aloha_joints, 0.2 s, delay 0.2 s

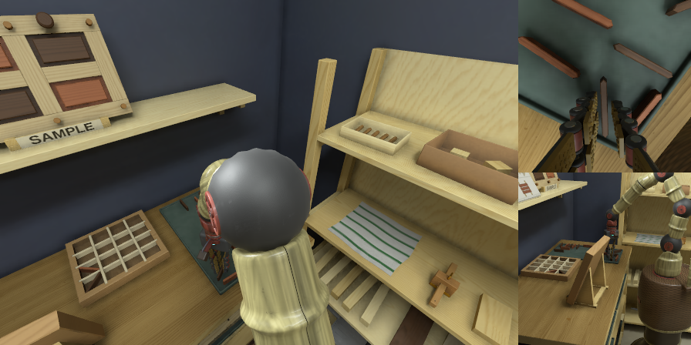R joints 37 -11 36 113 0 42 41, 349 -238 39, -1 1 -100, -98 -21 1, 16. Torso joints 123. Base. Camera 16 112 771, 39 -71 -59, -88 -48 0
[0.643, -0.185, 0.627, 1.971, 0.000, 0.736, 0.719, 0.12, 0.123, 0.000, 0.000, 0.000]

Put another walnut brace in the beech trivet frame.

[0.643, -0.185, 0.627, 1.971, 0.000, 0.735, 0.719, 0.00, 0.123, 0.000, 0.000, 0.000]
